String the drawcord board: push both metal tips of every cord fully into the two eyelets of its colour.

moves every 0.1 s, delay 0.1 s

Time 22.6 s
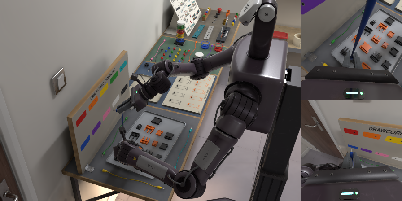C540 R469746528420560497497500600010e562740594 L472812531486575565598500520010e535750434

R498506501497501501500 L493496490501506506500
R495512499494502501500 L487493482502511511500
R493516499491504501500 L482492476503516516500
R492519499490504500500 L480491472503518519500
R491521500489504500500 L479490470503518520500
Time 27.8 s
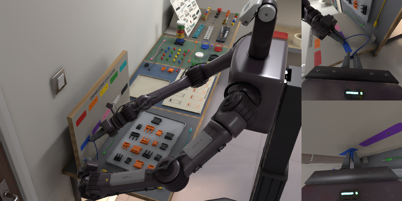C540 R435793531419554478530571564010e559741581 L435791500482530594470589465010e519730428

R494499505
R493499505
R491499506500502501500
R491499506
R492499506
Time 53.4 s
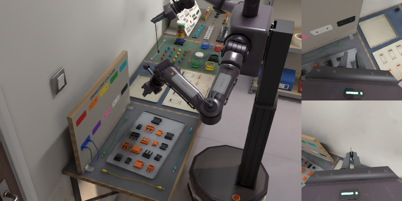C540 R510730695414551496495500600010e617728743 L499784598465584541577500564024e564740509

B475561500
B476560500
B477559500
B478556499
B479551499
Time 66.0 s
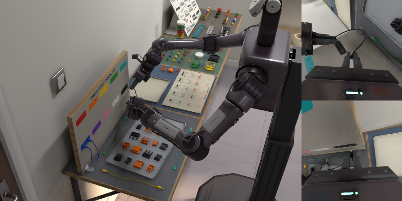C540 R479793629446584498536526589010e588744658 L476797601463539584469580449010e546755482

R499499501500502499500 L501499500
R498499501500503499500
R498499502
R497499502501501500500
R497499502
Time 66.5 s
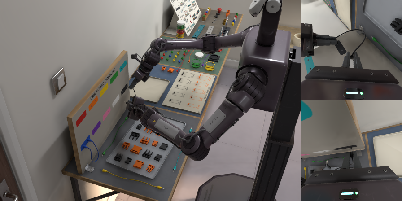C540 R478793630447585500540525588010e586743657 L476797601463539584469580449010e546755482

R496499502
R496499504 L501499500
R495499504
R495499504
R495499504
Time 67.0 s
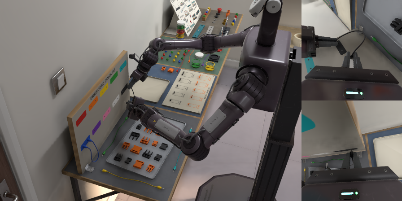C540 R475793631447585500540525588010e584742655 L476797601463539584469580449010e546755482

R494499505
R493499505
R493499505
R493499505
R491499506
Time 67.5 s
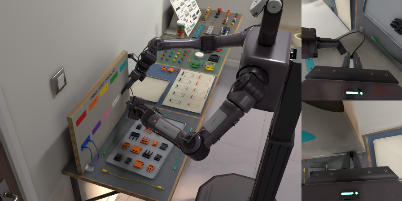C540 R474793631448585500539524589010e582741654 L476796601463539584468580449010e546755482

R490499506
R489499507
R488499507
R486499508
R498502501500500500500
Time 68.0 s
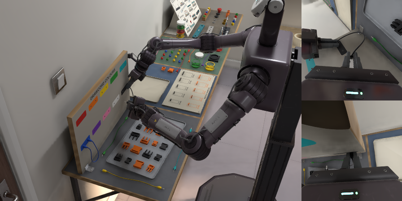C540 R474793631449586499538524589010e581739652 L477796601463539584468580449010e545755483

hold
hold
hold
hold
hold
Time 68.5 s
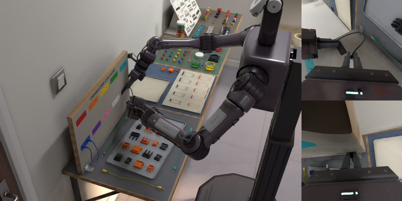C540 R474793631449586499538524589010e581740653 L476797602463539584468580449010e545755483

R498502501
R499502500
R501502500
hold
hold
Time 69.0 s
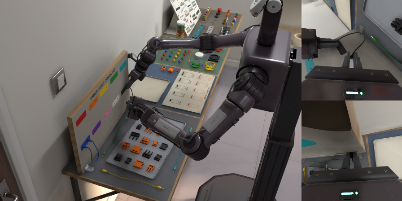C540 R474793631449586499538524589010e582740654 L476797601463539584469580449010e546755482

hold
hold
R501499500500500500500
hold
hold
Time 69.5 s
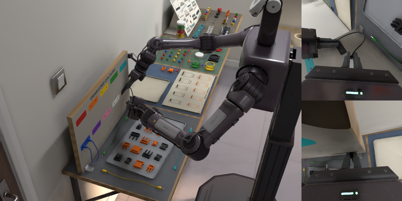C540 R474793631449586499538524589010e582740654 L476797601463539584469580449010e546755482

hold
R502499500
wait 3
R502499500500500500514
hold
hold
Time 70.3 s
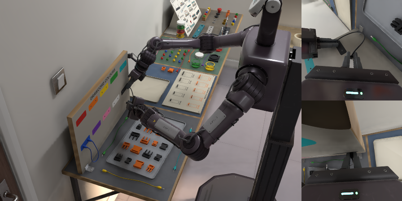C540 R474793631449586499538524589010e582741654 L476797601463539584469580449010e546755482

hold
hold
hold
R502498500
R506496499
R512493499
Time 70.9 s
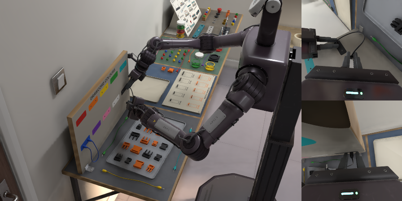C540 R474793631449586499538524589024e583741654 L476797601463539584469580449010e546755482

R522489501500499500500
R531486505502497500500 L502499502
R539490511504494499500 L504498507501498500500
R544495517505492499500 L506497514502496499500
R547499522506491499500 L508495523504494497500
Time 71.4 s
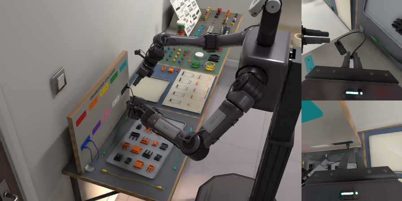C540 R489788634449586499533520592024e594744665 L476797603462538584470581449010e546757484

R549500524507489500500 L509493530506492497500
R549501525508489500500e539491532 L507494531506492498500
R549502524508489499500e540484532 L503496528505493498500
R547501523507489499500 L496497520503495498500
R543501520506490499500 L491498511
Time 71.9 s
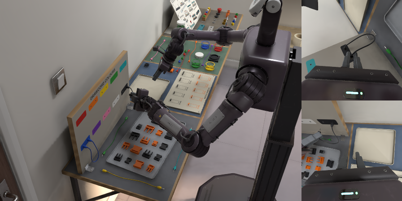C540 R516788646450586501514506599024e617740681 L479794619453533582481587454010e548763495

R532501514505493499500 L490498505501499500500
R520500508503495499500 L493498502
R509499503
hold
R501500499
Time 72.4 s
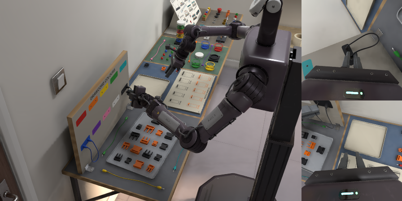C540 R528788652451587502504500600024e627738684 L475794621452532581482587455010e546763498

hold
hold
hold
R500498499 L500500498
hold
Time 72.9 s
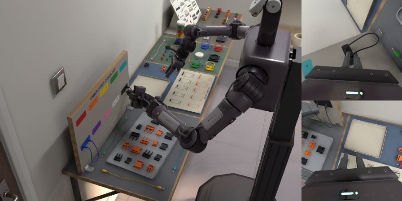C540 R528788652451587502504500600024e627738684 L475794621452532581482587455010e546763498

hold
hold
hold
hold
hold
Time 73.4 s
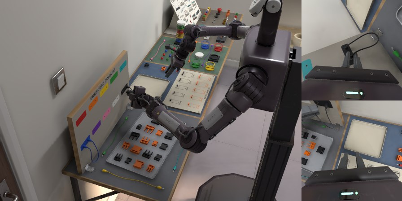C540 R528788652451587502504500600024e627738684 L475794621452532581482587455010e546763498

hold
hold
hold
hold
hold
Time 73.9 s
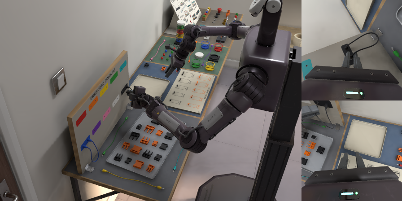C540 R528788652451587502504500600024e627738684 L475794621452532581482587455010e546763498

L499498499
L497498500
L495498500
L496499501
L496499501
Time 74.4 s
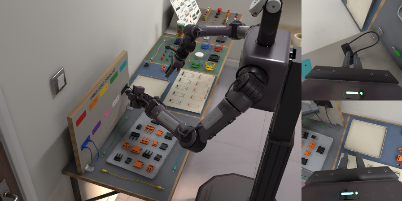C540 R528788652451587502504500600024e627738684 L473794621452532581482587455010e546762499

L496499501
L494499501499500500500
R500500499 L493499502
L492499502
L493499502
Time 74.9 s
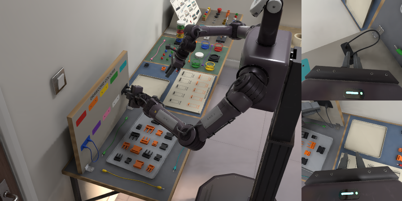C540 R528788651451587502504500600024e627738684 L472794622452533581482587454010e545762501

L491499502
L490499503
L488499503
L486499504
L485498504
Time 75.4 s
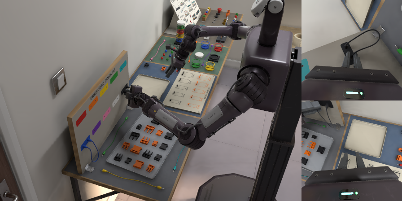C540 R528788651450587502504500600024e627738684 L471794623453534582482587454011e544761503

L486498504
L499500500500500500500
L499499499500499501500
hold
hold
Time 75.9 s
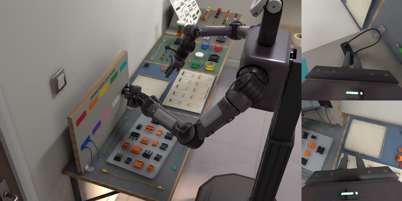C540 R527789652451587501504500600024e627738684 L470794623453534582481587454010e544761502

hold
hold
L500498498501498501500
L502498498
hold
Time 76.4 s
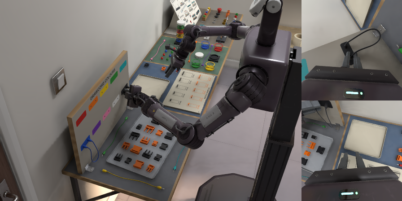C540 R527788652451587502504500600024e627738684 L470794623452533581481587454010e544762502

hold
L503498497500500500510
L503498497500500500509
hold
L504498497501498501500
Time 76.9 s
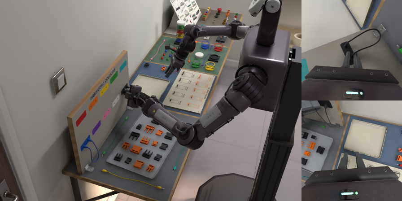C540 R527788652451587501504500600024e627738684 L470794623452533581482587454013e544762501

L504498496502491505500
L506499495503484509500
L508499494503480511500
L507498493503479512500
L505498494504479512500
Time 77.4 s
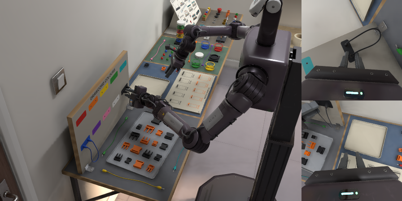C540 R528788652451587502504500600024e627738684 L473793620430522568481586453019e553770504

L503499496504480511481
L503499498502488507500
L502499498500496503500
hold
hold
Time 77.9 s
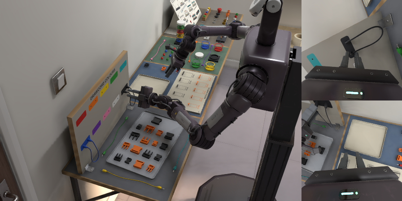C540 R528788652451587501504500600024e627738684 L474793619415509551481586452003e558773512

hold
hold
hold
hold
hold
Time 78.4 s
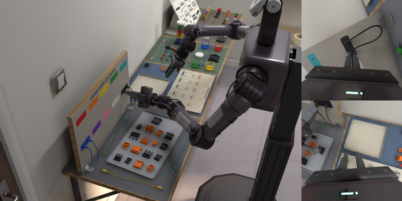C540 R528788652451587501504500600024e627738684 L474793619415509551481586452002e558773513

hold
hold
L499500500
L497500501500499500500
L496500501
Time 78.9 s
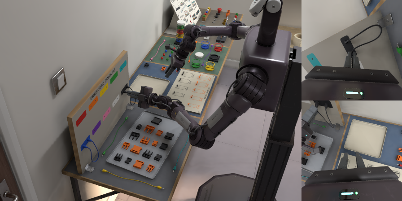C540 R528788652451587502504500600024e627738684 L474793619415509551481586452002e558773513

L495500502
L493499502
L492499501
L492499501
L491499501
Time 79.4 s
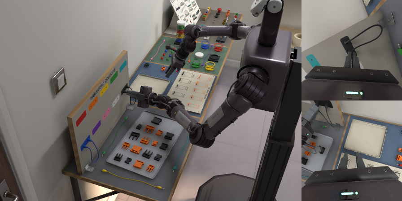C540 R528788652450587502504500600024e627738684 L474793620414509551481586452002e558773515

L490499502
L488498502
L487498503
L486498503
L484498504
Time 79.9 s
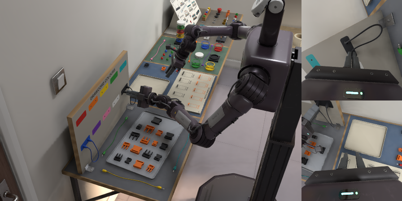C540 R528788651450587502504500600024e626738684 L473793620415510551481586452002e558773515

L483498504
L498501500500500500500
hold
hold
hold
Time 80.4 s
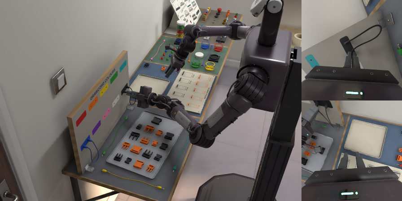C540 R527789652451587501504500600024e626738684 L473794620414509551481586452002e558773515

hold
L498501501
L499501501
L501501500
L502501499
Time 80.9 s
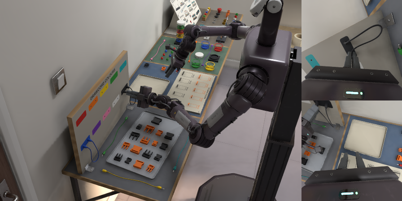C540 R528788652451587502504500600024e627738684 L473793620414509551481586452002e558773514

hold
hold
hold
hold
hold
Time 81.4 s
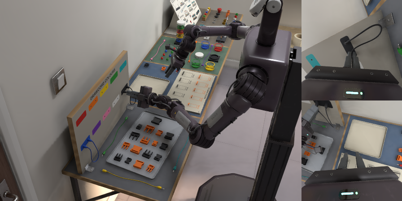C540 R528788652451587502504500600024e627738684 L474793620414509551481586452002e558773514

L500501501
L498500501
L496499502
L493499503
L491500503
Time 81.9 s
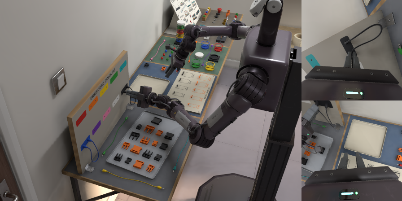C540 R528788652451587502504500600024e627738684 L473793620414509551481586452002e558773515

L490500503
L487500504
L485500503
L484500503
L483499503
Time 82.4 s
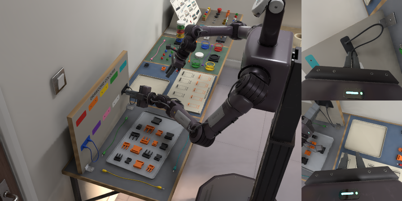C540 R528788651450587502504500600024e626738684 L472793621415509551481586452002e557772516

L483498504
L482498505
L482498506
L482498507
L482499508
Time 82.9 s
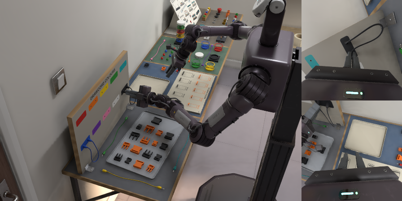C540 R529788651450587502504500600024e626738684 L472793621415510551481586452002e557772516

L482500509
hold
L482501508
L481502508
L481503507
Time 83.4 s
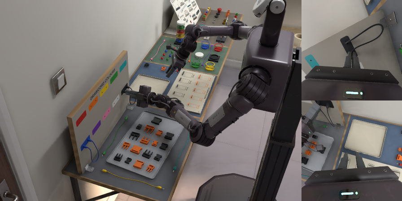C540 R529787651450587502504500600024e626738684 L472793621414509551481586452002e557772517

L481503506
hold
L481502505
L481501506
L481501507
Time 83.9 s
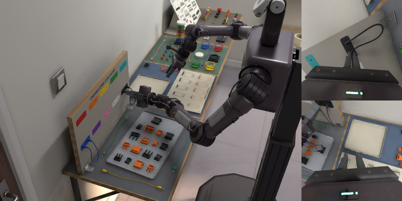C540 R529788651450587502504500600024e626738684 L472793621415509551481586452002e557772516

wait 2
L483500507
L489500504
L495500502
L497500501
hold
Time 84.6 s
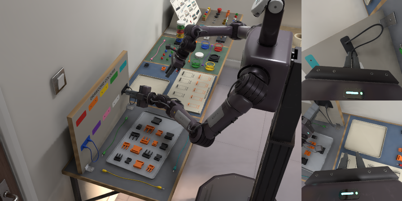C540 R527788652451587502504500600024e626738684 L472793620414509551481586452002e557773515

hold
L501499499500500500500 B500500500
hold
hold
hold
